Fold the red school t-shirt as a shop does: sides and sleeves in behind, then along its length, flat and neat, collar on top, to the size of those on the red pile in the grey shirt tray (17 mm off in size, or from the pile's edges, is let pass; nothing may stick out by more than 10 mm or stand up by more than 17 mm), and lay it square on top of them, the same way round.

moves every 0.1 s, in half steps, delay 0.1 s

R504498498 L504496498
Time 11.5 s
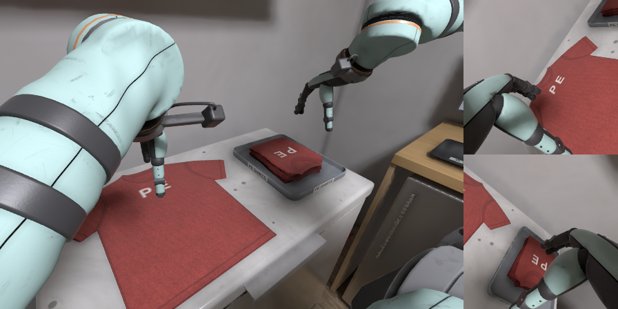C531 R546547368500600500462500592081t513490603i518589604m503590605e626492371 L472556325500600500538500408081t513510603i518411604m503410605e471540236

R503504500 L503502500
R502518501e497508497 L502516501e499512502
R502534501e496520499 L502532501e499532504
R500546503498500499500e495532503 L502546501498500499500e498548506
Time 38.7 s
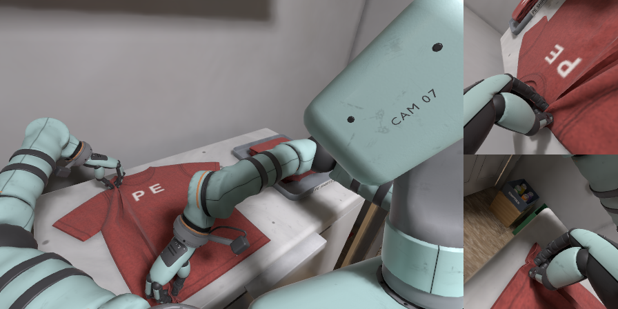C531 R478609306499600499422499438001t513535603i516549605m503548604e556565363 L419609380500600500422500438000t514465603i518452604m503453604e421576299

R501458496499500504500m500488494 L503456497503500503500
R500456494498500506500m500488494 L503454497503500503500
R501456496495500506500 L503456497505500504500
R500456497494500508500i499476488 L501456496506500505500i498523489
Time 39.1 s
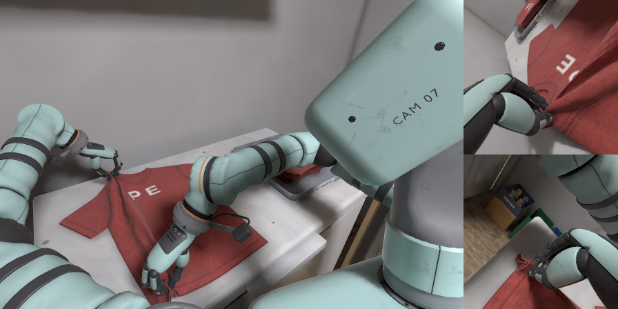C531 R477600306496600497422495438000t514536603i517549605m502547604e556562363 L419600380498600503421500438000t514465603i518452604m502453604e421572299

R500456497494502510500 L501454496508502506500
R500454494494502510500 L501454496508502506500t504468481i498523488
R500454494494500508500t504532481 L501454496506500505500
R500454494494500508500 L501452496507500504500t504467480m502510495
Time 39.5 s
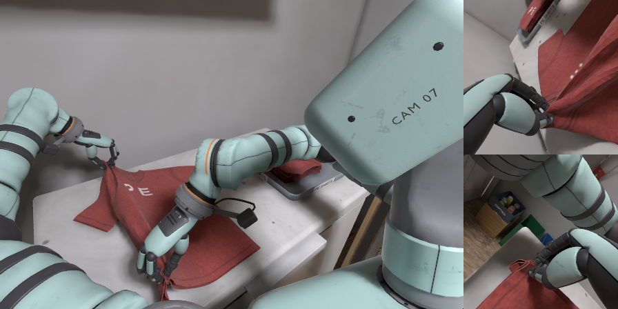C531 R476590305489599492422487439000t514536603i517548605m503547604e558559364 L418590379493599508421499439000t514465603i518452605m502453604e420568297

R500454494492500509500t504532480 L501454496507502504500i498523488m502511495
R500456497494502508500i499475487m501489494 L500456494506502505500
R500458497494502508500 L500456494506500505500
R500464494496500507500 L502462494506500505500
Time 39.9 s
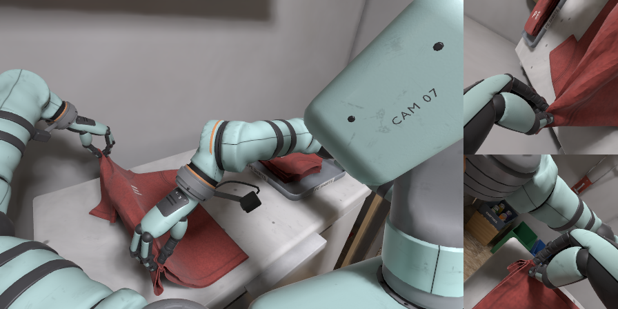C531 R475581304483598487422479441000t514536603i517549605m502546604e559557364 L418581379490599513420500439000t514465603i518452605m505453605e420564296

R500472494498500506500 L502470494505500504500
R501480496497500503500 L501480496503500503500
L501490498
R504496498499500502500
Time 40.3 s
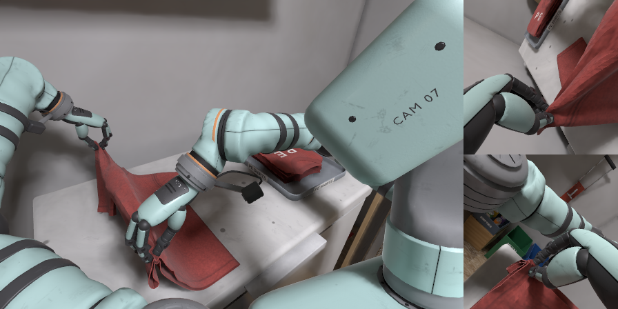C531 R475576303480597485423475441000t514536603i517549605m501545603e559555364 L417576378487598516420500439000t514465603i518452605m505453605e420562295

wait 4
R503496497
hold
hold
R503492497 L503490497502500501500
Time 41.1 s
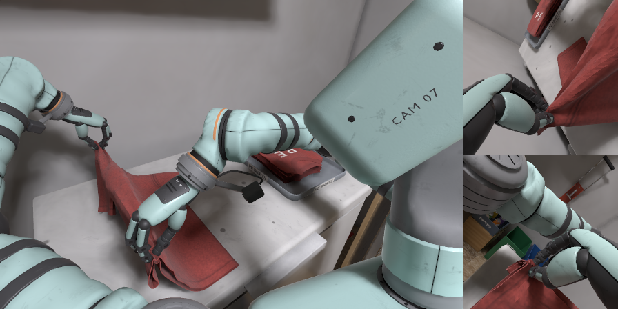C531 R475576303480597485423475441000t514536603i517549605m501545603e560555364 L417576378487598516420500439000t514465603i518452605m505453605e420562296

R501484496 L503482497
R501476496499500502500 L501474496503500503500
R501470496497500503500 L500468494505500504500
R500462494 L500462494505500504500
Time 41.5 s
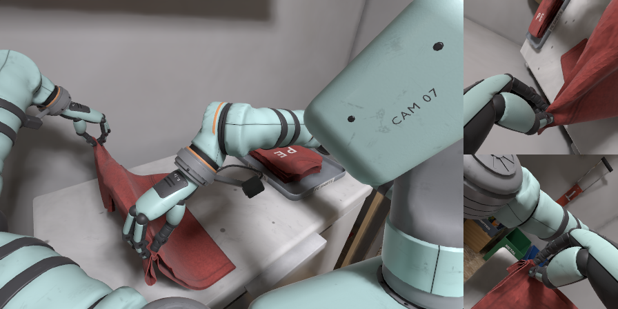C531 R474572303479596484423474441000t513536603i517549605m501545603e559554364 L417572378486597518420500440000t514465603i518452605m505453605e420561296

R498456493499500504500 L500456494505500504500
R498454493498500506500 L499452492506500505500
R498452493 L499450492507500504500
R498450493497502503500 L498450493507500504500
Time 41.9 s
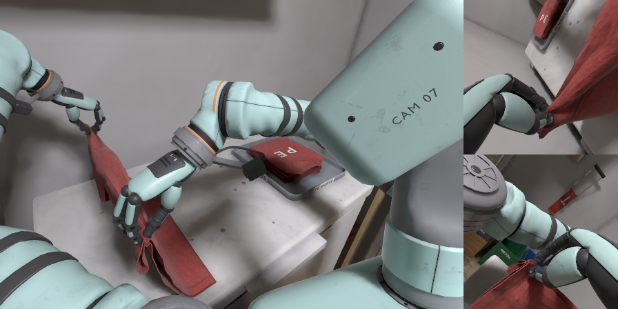C531 R473563302476596483424471442000t513536603i517549605m501545603e559550363 L416563377483596522420500440000t514465603i518452605m505453605e421557296

R498450493496502505500 L500450494506500505500
R500450494496500505500 L500450494506500505500
R498452493497500503500 L500450494506500505500
R498452493497500503500 L498450493506500505500
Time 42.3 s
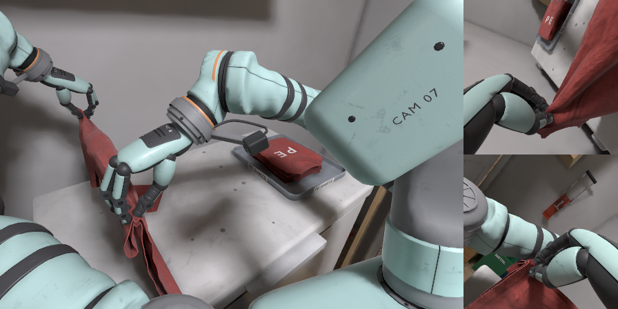C531 R472552301474595481425468443000t513536603i517549605m501545603e558545360 L415552376481595526420500440000t514465603i518452605m505453605e422552296

R498450493496500505500 L499450492508500506500
R498450493 L499450492508500506500
R498450493499502504500 L498450493506500505500
R498450493498502506500 L500450494506500505500
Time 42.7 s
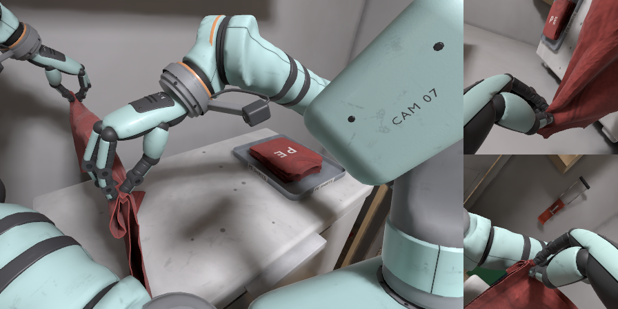C531 R471541299471593479425464444000t513536603i517549606m501545603e556539357 L414541375477592531420500440000t514465603i518452605m505453605e424546298

R500450494496500505500m503490495 L501450493506500505500
R500452494496500505500 L501450493506500505500
R499452492 L500450494506500505500
R499452492497500503500 L498452493506500505500
